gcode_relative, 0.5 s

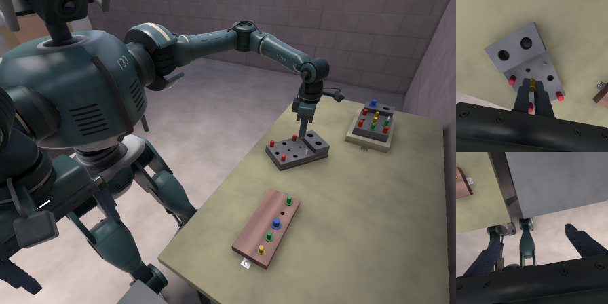R 339 -242 275, 0 0 -100, 0 -100 0, 110. L 460 416 104, 0 0 -100, 21 -98 0, 10. Base. Camera 625 -264 582, -44 63 -64, 84 54 -5

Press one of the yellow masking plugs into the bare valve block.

T2 G91 G1 X-2.1 Y9.1 Z-8.4 A0.3 B0.0 C0.5 S0.0
